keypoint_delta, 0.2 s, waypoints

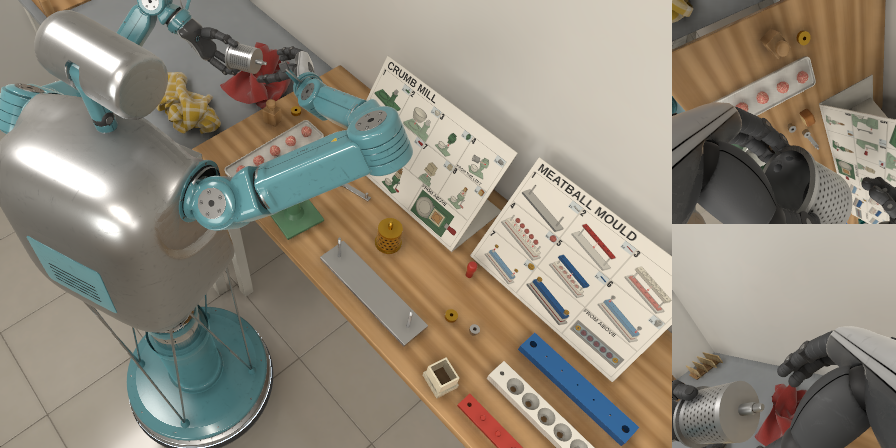R -137 972 1105, -80 42 43, 47 0 88, 78, tips 15 0 125, 24 93 126, 7 93 126. L -232 983 1158, 88 -3 -48, -4 -100 -2, 52, tips 16 -13 124, 25 -80 125, 6 -80 125. Base. Camera 2150, 1 83 56, 100 -1 0

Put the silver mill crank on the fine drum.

R500502500502501504498499496t500503500i500498500m500498500 L500500500500515501499485500t501471495i498516498m500517496 B499500500
